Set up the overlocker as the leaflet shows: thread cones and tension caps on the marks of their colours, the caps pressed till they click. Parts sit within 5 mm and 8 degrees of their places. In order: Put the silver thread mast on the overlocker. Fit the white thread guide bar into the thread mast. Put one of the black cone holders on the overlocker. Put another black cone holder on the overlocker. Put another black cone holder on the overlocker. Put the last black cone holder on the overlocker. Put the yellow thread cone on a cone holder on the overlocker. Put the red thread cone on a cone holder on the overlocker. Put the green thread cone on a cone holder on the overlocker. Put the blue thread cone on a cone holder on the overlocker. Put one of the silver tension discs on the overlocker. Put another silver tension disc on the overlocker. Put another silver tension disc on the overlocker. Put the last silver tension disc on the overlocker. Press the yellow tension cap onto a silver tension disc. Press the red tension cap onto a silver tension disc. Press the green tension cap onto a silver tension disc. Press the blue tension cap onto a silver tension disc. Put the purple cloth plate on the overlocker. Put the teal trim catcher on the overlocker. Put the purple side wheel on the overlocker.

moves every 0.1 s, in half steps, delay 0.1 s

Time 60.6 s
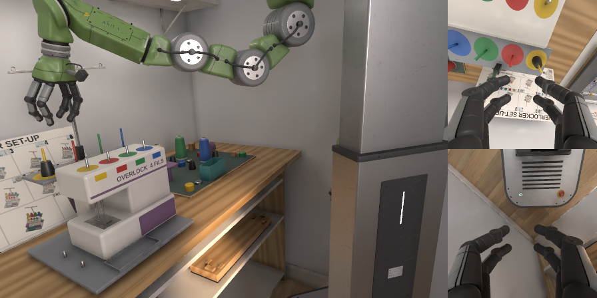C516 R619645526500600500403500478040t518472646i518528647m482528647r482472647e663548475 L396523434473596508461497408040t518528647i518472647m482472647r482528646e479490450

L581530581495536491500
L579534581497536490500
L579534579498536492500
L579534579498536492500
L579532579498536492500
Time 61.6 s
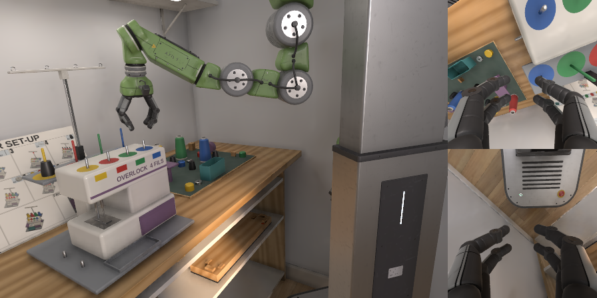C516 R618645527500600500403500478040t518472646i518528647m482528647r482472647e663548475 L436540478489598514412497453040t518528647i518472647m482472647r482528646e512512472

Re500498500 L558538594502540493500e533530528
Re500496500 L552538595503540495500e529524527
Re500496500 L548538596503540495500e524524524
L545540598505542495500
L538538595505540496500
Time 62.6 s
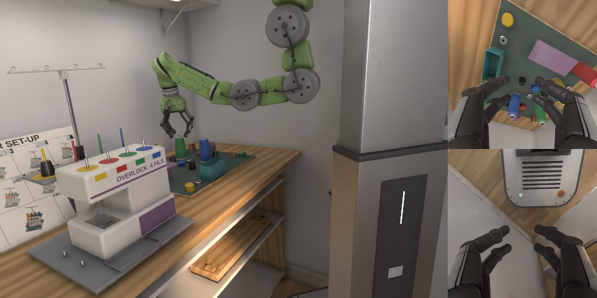C516 R618645527500600500403500478040t518472646i518528647m482528647r482472647e663547475 L456559525507598521402503519040t518528647i518472647m482472647r482528646e519523484

L525536595510538499500
L526534597511538501500
L523544587511534501500
L517564566509526502500
L512574540506518500500
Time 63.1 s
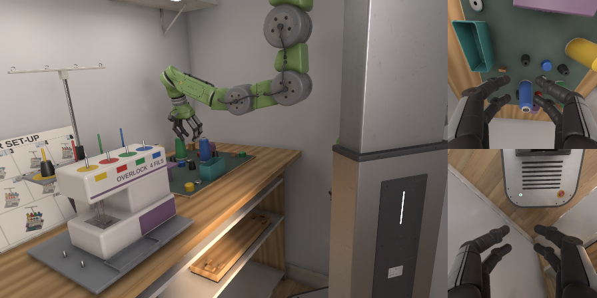C516 R618645527500600500403500478040t518472646i518528647m482528647r482472647e663547475 L462570550515596524413501550040t518528647i518472647m482472647r482528646e516527494

L507568517
L502548501
L501528496
L499512498
hold
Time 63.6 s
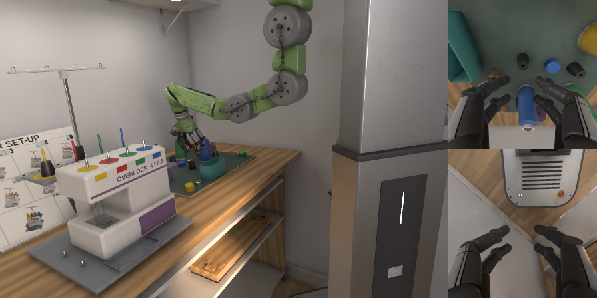C516 R618645527500600500403500478040t518472646i518528647m482528647r482472647e663547475 L463584553517596524416501555040t518528647i518472647m482472647r482528646e516534495

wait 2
L501498498
hold
L501498496
L500498494
hold
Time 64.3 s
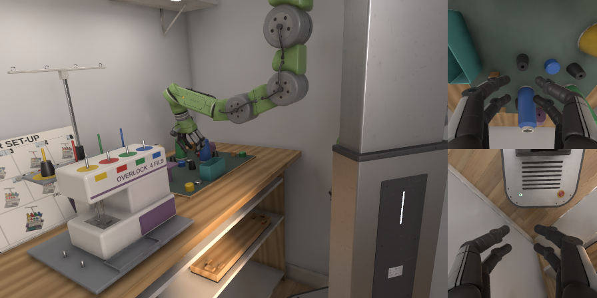C516 R618645527500600500403500478040t518472646i518528647m482528647r482472647e663547475 L463584553516596525416500554040t518528647i518472647m482472647r482528646e516535495

hold
L502500499
L501516498
L501536498501500502500
L503550497
L503552497
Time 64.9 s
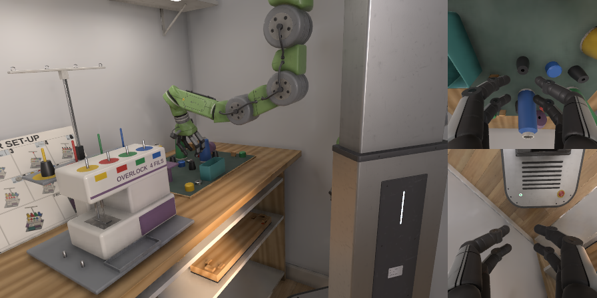C516 R618645527500600500403500478040t518472646i518528647m482528647r482472647e663547475 L463589552516596525416500554040t518528647i518472647m482472647r482528646e517537495

L501542498
L501530498
L501514498
hold
hold
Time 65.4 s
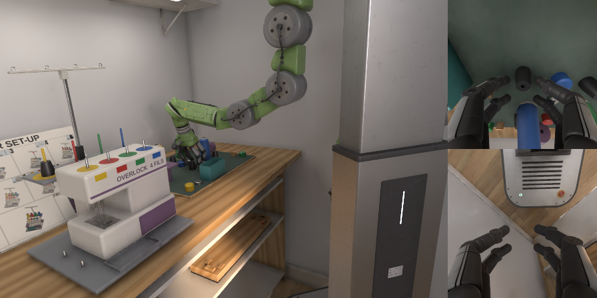C516 R618645527500600500403500478040t518472646i518528647m482528647r482472647e663547475 L463598552516596525416500554040t518528647i518472647m482472647r482528646e517540494

L502498499
Lt500497500i500503500m500503500r500498500
Lt500491500i500509500m500508500r500492500
Lt500488500i500512500m500512500r500489500
Lt500498499i500503499m500503499r500498499
Lt500492497i500512496m500512496r500489497
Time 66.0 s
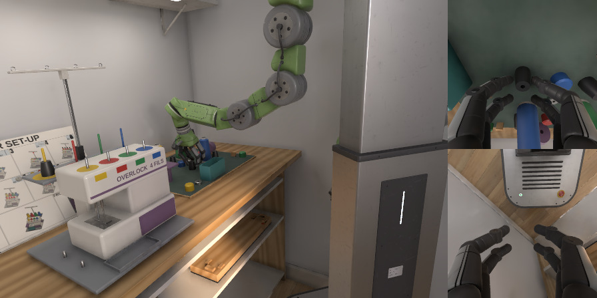C516 R618645527500600500403500478040t518472646i518528647m482528647r482472647e663547475 L463598552516596525416500554025t518520647i518479647m482481647r482520646e517540494

Lt500485493i500523490m500520491r500480492
L502494499t500479491i500529487m500526488r500474488
L501470498m500518491r500482491
L500442494500498500500t500479492i500529487m500513494r500487494
Re501506498 L496416480498494501500
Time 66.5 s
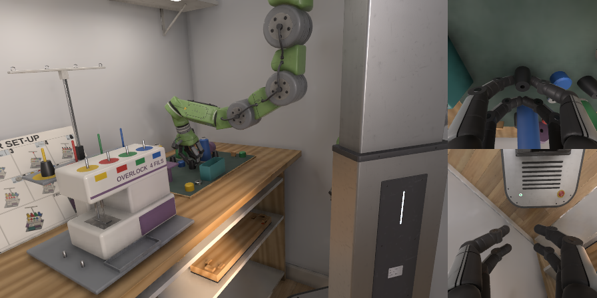C516 R618646527500600500403500478040t518472646i518528647m482528647r482472647e663547475 L463595552515596525416500554022t518519646i518481646m482495640r482506641e517539494

L490402463498488501500
L481408441496480499500
L473424420496472499500
L467436407496468499500
L464442402496466499500
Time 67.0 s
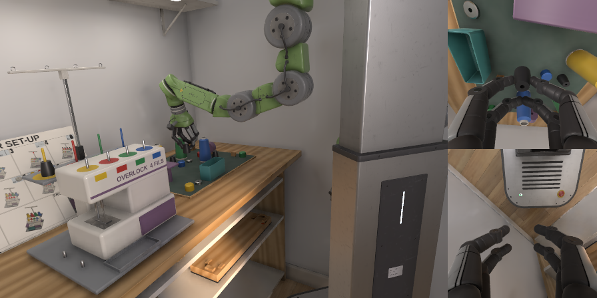C516 R619646527500600500403500478040t518472646i518528647m482528647r482472647e663548475 L459574541511596525409500542021t518518646i518481646m482495641r482506641e518532490

L464444402496466499500
L466446402496466499500
L466444402496466499500
L468446401498466499500
L466444402498466501500
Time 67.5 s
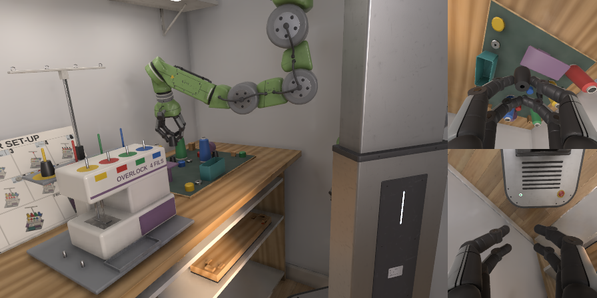C516 R618645527500600500403500478040t518472646i518528647m482528647r482472647e663548475 L449560517503597525401500513021t518518646i518481646m482495641r482506641e517524482

L466446402498466501500
L466446404499466502500
L466446404499466502500
L466444404500466500500
L466444404500466500500
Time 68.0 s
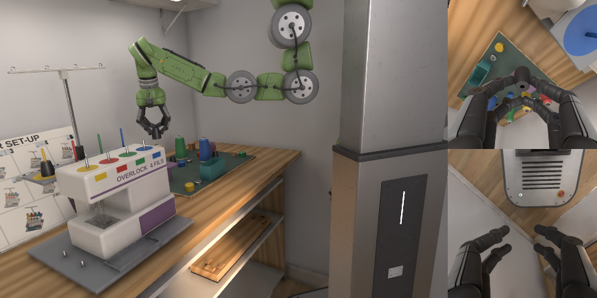C516 R618645527500600500403500478040t518472646i518528647m482528647r482472647e663548475 L439546492495597524402499482021t518518646i518481646m482495641r482506641e514514474

L466444404501466502500
L466446404503466503500
L462446405503466503500
L457450408502468501500
L444456414502474501500
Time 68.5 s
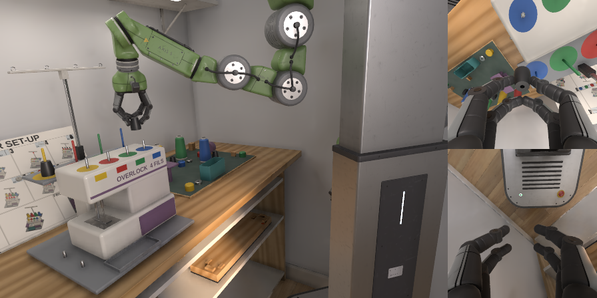C516 R618645527500600500403500478040t518472646i518528647m482528647r482472647e663548475 L428531464487596524413500451021t518518646i518481646m482495641r482506641e504501462

L429466420501480502500
L414478431501486502500
L404488442
L405496452
L412500461
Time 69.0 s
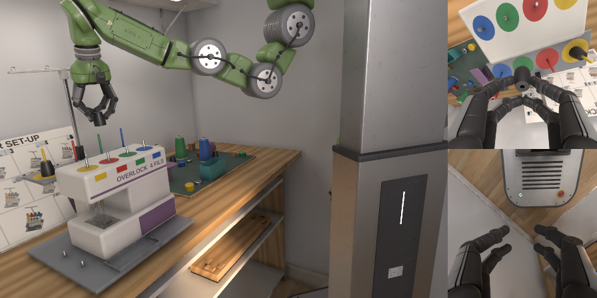C516 R618645526500600500403500478040t518472646i518528647m482528647r482472647e663548475 L407525445485596524420503440021t518518646i518481646m482495641r482506641e484490452

L438506472497498505500
L465510485
L487510498
L497508503
hold
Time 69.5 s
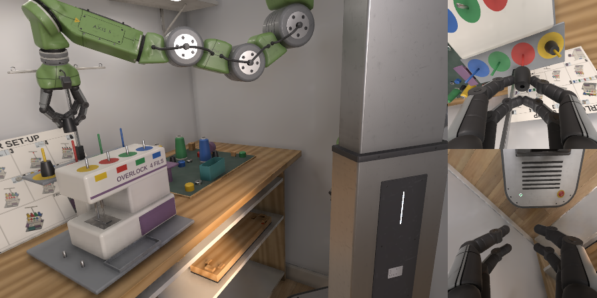C516 R618645526500600500403500478040t518472646i518528647m482528647r482472647e663548475 L395527440484596524420501439021t518518646i518481646m482495641r482506641e477487449

hold
hold
hold
hold
hold
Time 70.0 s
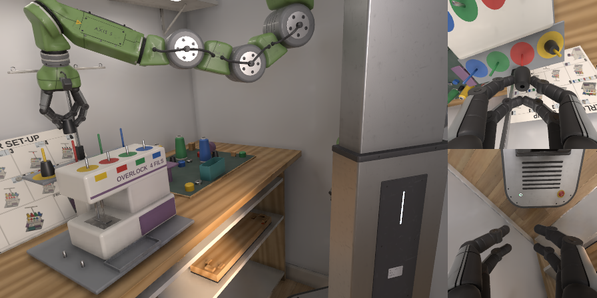C516 R618645527500600500403500478040t518472646i518528647m482528647r482472647e663548475 L395527440483596523420500439021t518518646i518481646m482495641r482506641e477488449

L505498503
L505498505
hold
hold
hold
L504506501499500502500
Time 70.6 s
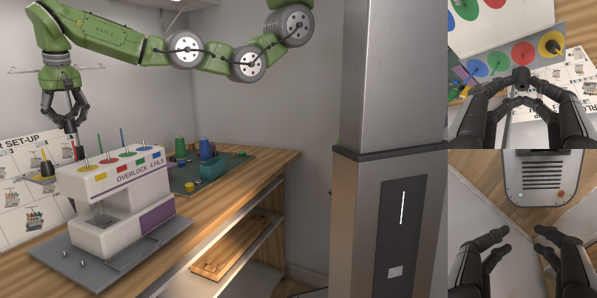C516 R618645527500600500403500478040t518472646i518528647m482528647r482472647e663548475 L395527441483596523420500439021t518518646i518481646m482495641r482506641e477488449

L506512500499500504500
L506518500499500504500
L504516501
L502516501
L502516501
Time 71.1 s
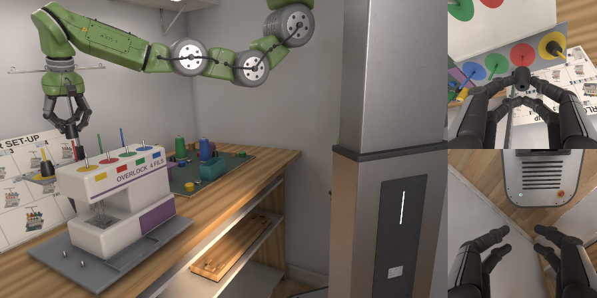C516 R618645527500600500403500478040t518472646i518528647m482528647r482472647e663548475 L396531441480595522421498439021t518518646i518481646m482495641r482506641e479493450

L502522499
L504528499
L504546499
L502568499
L502586499
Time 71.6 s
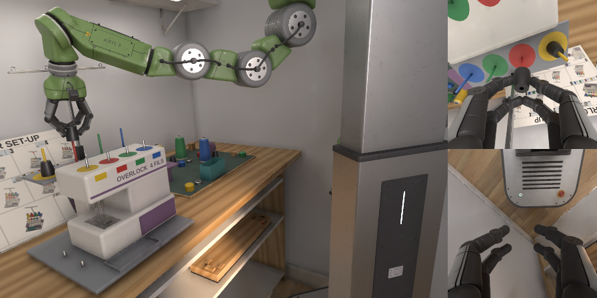C516 R619646527500600500403500478040t518472646i518528647m482528647r482472647e663548475 L396536441479595521420496439024t518521647i518480646m482495641r482506641e479497450

L498584501
L501548502t500474489i500525489
L505526503
L507510504t500477489i500529487
hold
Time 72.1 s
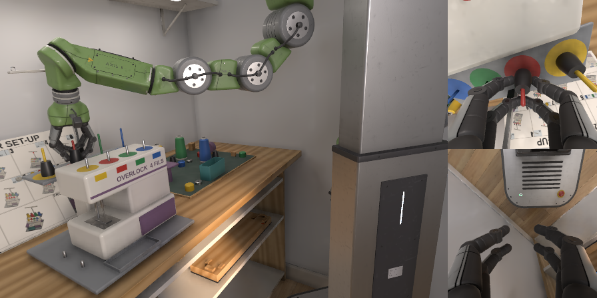C516 R618645526500600500403500478040t518472646i518528647m482528647r482472647e663548475 L396550440481595522420498439024t518520647i518481646m482495641r482506641e480504450

L501502504
hold
Lt500482493i500521492m500510495r500490495
Lt500494498i500508498m500503499r500496499
Lt500501500i500499500m500499500r500501500
Lt500501500m500499500r500501500
Lt500501500i500498500m500499500r500502500
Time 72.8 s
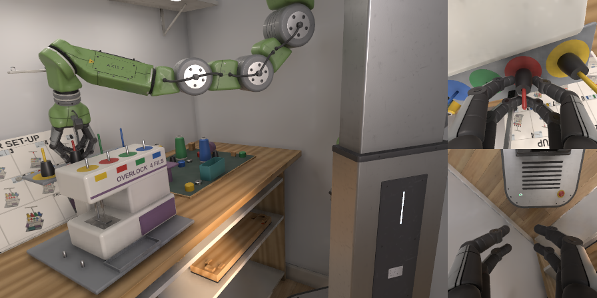C516 R619645526500600500403500478040t518472646i518528647m482528647r482472647e663548475 L396550440481595523420498439027t518523647i518480646m482494642r482508642e480505450

Lt500501500i500498500m500498500r500502500
Lt500505499i500494500m500492501r500508501
Lm500486503r500512503
Lt500501499i500497500m500486504r500513503
Lm500489503r500510503
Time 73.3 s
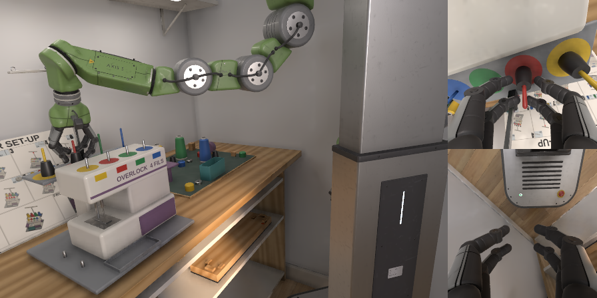C516 R618645527500600500403500478040t518472646i518528647m482528647r482472647e663548475 L396550441480595522420498439038t518528647i518474646m482484643r482517644e480505450

Lt500498500m500493502r500506502
hold
L502492499r500502501
L502468501
L505442503r500501500
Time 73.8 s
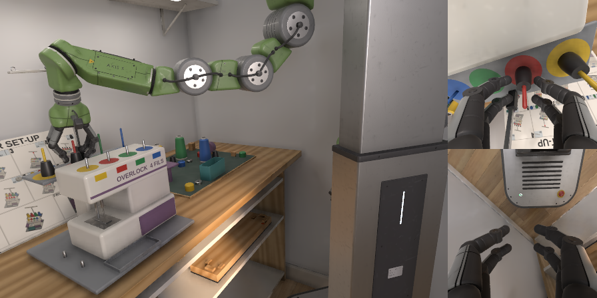C516 R618645527500600500403500478040t518472646i518528647m482528647r482472647e663548475 L396549441481595522420498439036t518526646i518474646m482475646r482525647e480503450

L517418508
L535410515m500499500
L567436531500502500500
L589472549499506498500
L591504570499512496500
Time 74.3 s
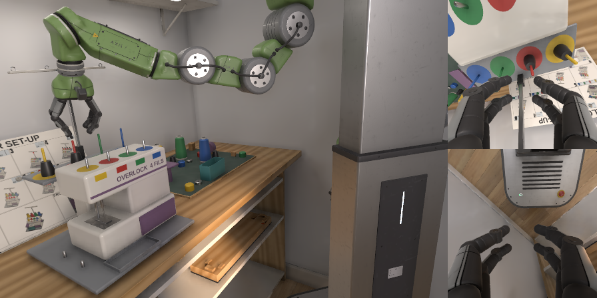C516 R618645526500600500403500478040t518472646i518528647m482528647r482472647e663548475 L405532445479595522420497440036t518526646i518474646m482474646r482526647e489501454

L578514584499520496500
L567524595496526495500
L558528600496528495500e545516549
L554530603496530495500
L554528603496530495500
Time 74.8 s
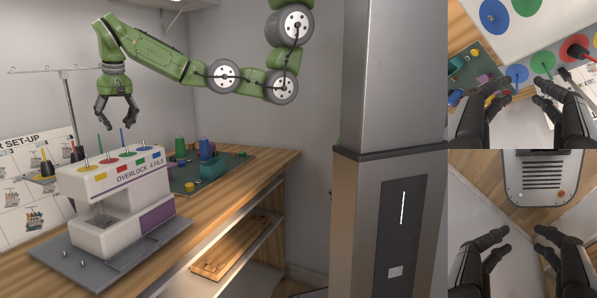C516 R618645527500600500403500478040t518472646i518528647m482528647r482472647e663547475 L423536467485596522410496456036t518526646i518474646m482474646r482526647e503508466

L556528602499530496500
L556528602499530496500
L556528602499532496500
Re500498500 L556528602499532496500e529526535
L556528602499530496500e528526532
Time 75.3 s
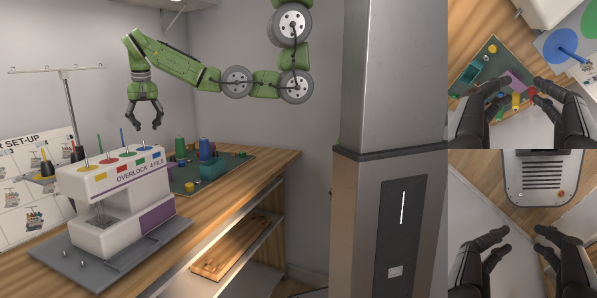C516 R618645527500600500403500478040t518472646i518528647m482528647r482472647e663547475 L437543493493597522402497481036t518526646i518474646m482474646r482526647e513513476

Re500498500 L556528602499530496500e526524532
L556526601501530496500
L556526601501530498500
L556528601501530498500
L556526601501530498500
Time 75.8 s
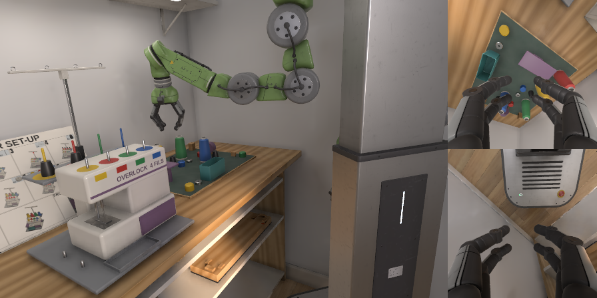C516 R618645527500600500403500478040t518472646i518528647m482528647r482472647e663547475 L451550520500598522400499508036t518526646i518474646m482474646r482526647e519519484

L556526601501528498500
L555524599503528497500
L555526599503528497500
L553526599504530499500
L553526599504530499500
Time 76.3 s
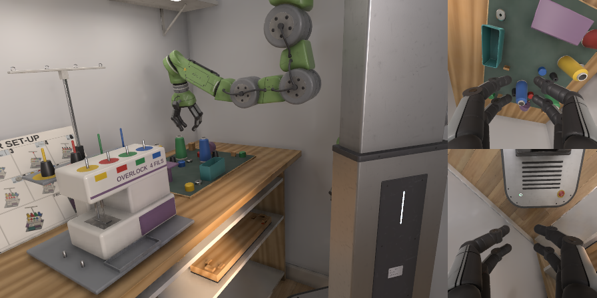C516 R618645527500600500403500478040t518472646i518528647m482528647r482472647e663547475 L466558546508597521406501533036t518526646i518474646m482474646r482526647e521522493

L555524599506528498500
L555524599505528496500
L553524599506528498500
L553526597506528498500
L552530593508528498500
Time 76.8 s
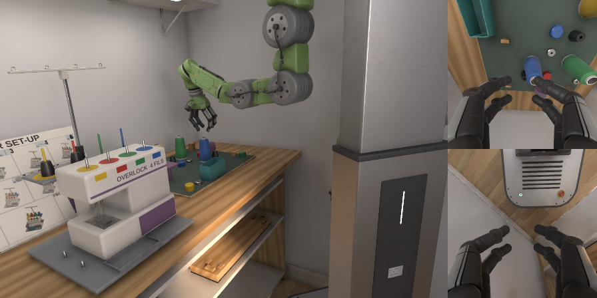C516 R618645527500600500403500478040t518472646i518528647m482528647r482472647e663547475 L478564569515597521416501554036t518526646i518474646m482474646r482526647e521524503

L542548575506522498500
Re503508497 L529568552506516500500e501512518
L515570525
L504554505
L499532498
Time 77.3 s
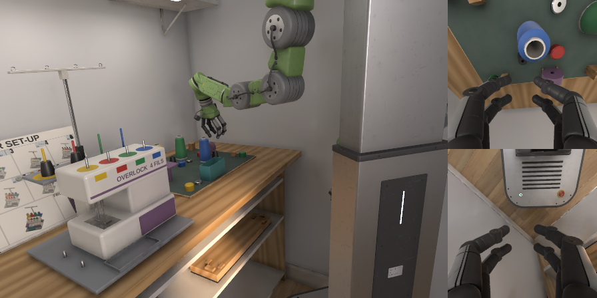C516 R618645527500600500403500478040t518472646i518528647m482528647r482472647e664548475 L488579587520596521427500568036t518526646i518474646m482474646r482526647e521528512

L499518496
hold
L501502498500500500500
hold
hold
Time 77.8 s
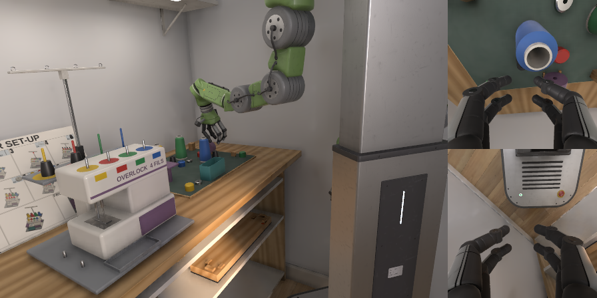C516 R619646527500600500403500478040t518472646i518528647m482528647r482472647e664548475 L488583586520596522427500568036t518526646i518474646m482474646r482526647e521529511

hold
hold
L499498498
L499498496
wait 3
L502494499t500499500i500502500m500502500r500497500
L502490499t500492498i500511497m500511497r500488497
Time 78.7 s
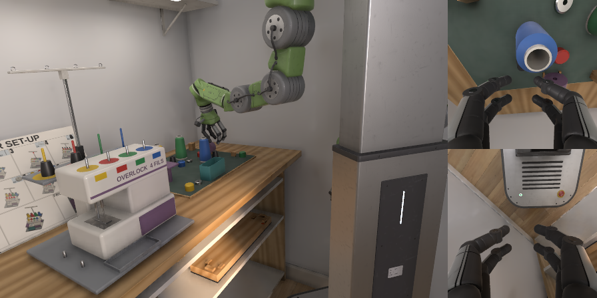C516 R619645527500600500403500478040t518472646i518528647m482528647r482472647e664548475 L487583586520596522427500568035t518526646i518475646m482474646r482525647e521529511

L502494499t500498500i500502500m500503500r500497500
L504504499t500491498i500512497m500512497r500488496
Lt500503501i500496502m500496502r500505501
L501500498
Li500493502
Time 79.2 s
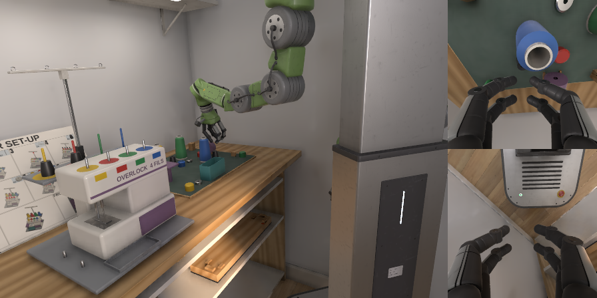C516 R619645527500600500403500478040t518472646i518528647m482528647r482472647e664548475 L488583586520596522427500568023t518521646i518481645m482481645r482518645e521529511

hold
hold
L502496499500498500500
L502494499
L502498499
L502502499
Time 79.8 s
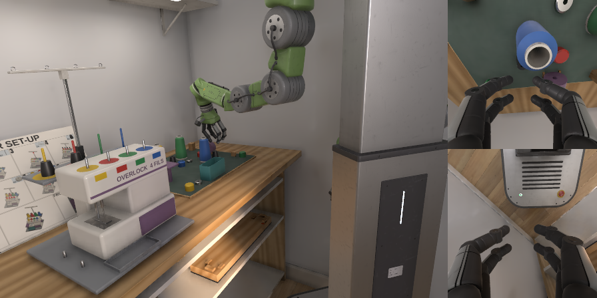C516 R619645527500600500403500478040t518472646i518528647m482528647r482472647e664548475 L488582586520596522426500568032t518524646i518477647m482477647r482523646e521529511

hold
L502500499
hold
hold
L501494498
L501492498500502500500
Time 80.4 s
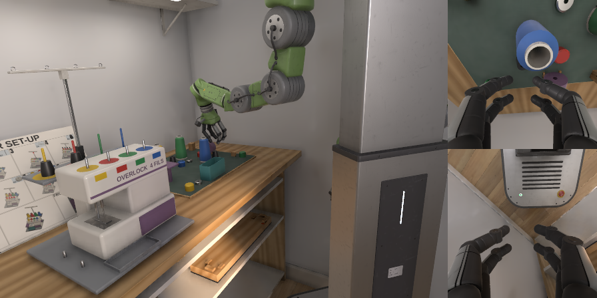C516 R619645527500600500403500478040t518472646i518528647m482528647r482472647e664548475 L488583586520596522426500568032t518524646i518477647m482477647r482523646e521529511

L502496499
L500502500
L501504498
hold
hold
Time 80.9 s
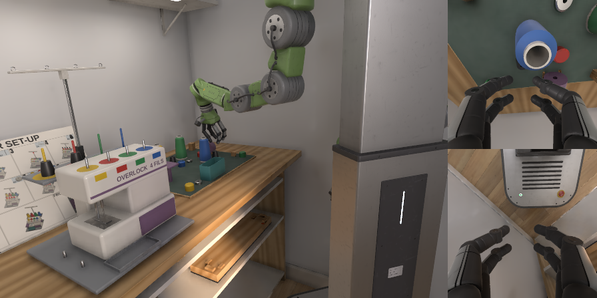C516 R619646527500600500403500478040t518472646i518528647m482528647r482472647e664548475 L488583587520596521427500568032t518524646i518477647m482477647r482523646e521529511

hold
L501504498500508500500
L501508496500516500500
L503514495500520500500
L502520493500520500500
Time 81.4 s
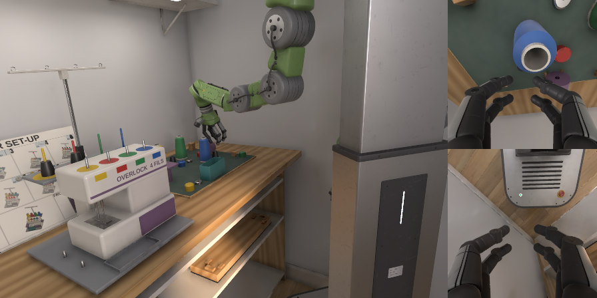C516 R619645527500600500403500478040t518472646i518528647m482528647r482472647e664548475 L488585586522596519433500575032t518524646i518477647m482477647r482523646e520529512

L503538495500516500500
L501552496
L501550498501502502500
L501536498
L502518499
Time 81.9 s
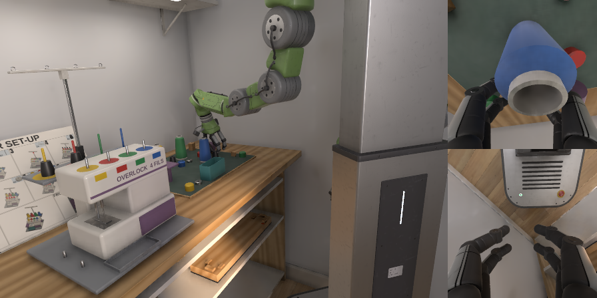C516 R618645527500600500403500478040t518472646i518528647m482528647r482472647e664548475 L488595585523596517439500579032t518524646i518476647m482477647r482523646e520532513

hold
hold
hold
Lt500495500i500505500m500505500r500496500
hold
Li500505500m500505500r500496500
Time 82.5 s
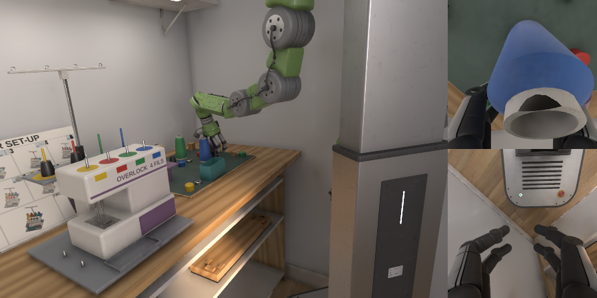C516 R619646527500600500403500478040t518472646i518528647m482528647r482472647e664548475 L488596585523596518439500579025t518521646i518479647m482480647r482521646e520533513

Lt500501500i500501500m500505500r500496500
Lr500496501
Lr500496501
Lt500491498i500512496m500510496r500491497
Lt500483494i500523491m500520491r500481491
